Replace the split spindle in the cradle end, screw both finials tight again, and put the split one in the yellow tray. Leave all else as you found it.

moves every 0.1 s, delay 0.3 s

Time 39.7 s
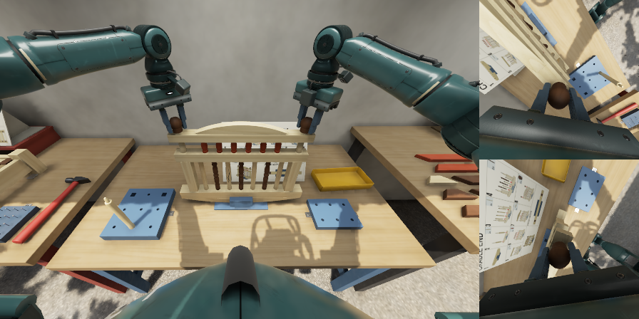C541 R552566359500600499571500430035e594530301 L450565357499600500435499424035e406514297 E500542

R500500501500442500500e499498501 L500500501501442499500
R499500500500446500500 L500500501501446500500
R500500500501466501500 L500500501501466500500
R500500500500486501511 L500500501501487500511
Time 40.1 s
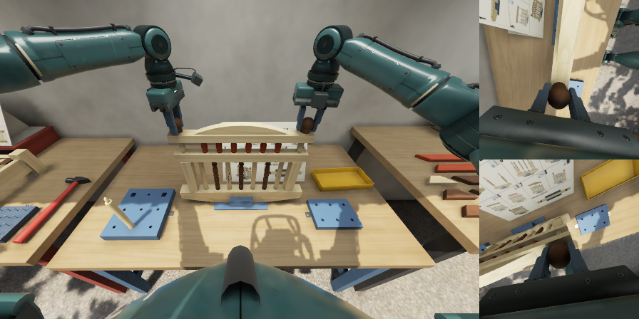C541 R552566359500600499600500506035e594531301 L450565357499600500513500401035e407512297 E500542

hold
hold
L500500500500500500500
R500500500500504500500 L500500500500504500500
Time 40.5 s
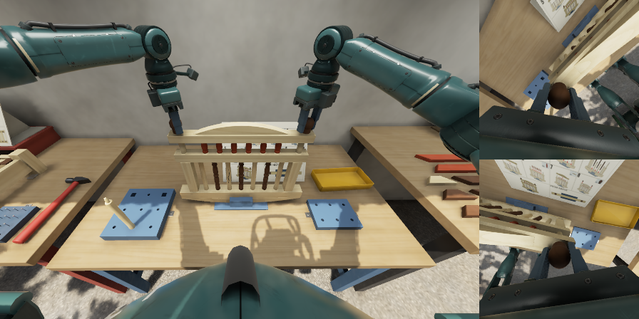C541 R552566359500600499589500546044e594531301 L450566357500600500551500414044e407511296 E500542

R500500500500524500500 L500500500500523500500
R500500500500544500500 L500500499500544500500e498505501
R500500500500555500500e501498499 L500500499500555501500
R500500500500557500500 L500500500500557501500
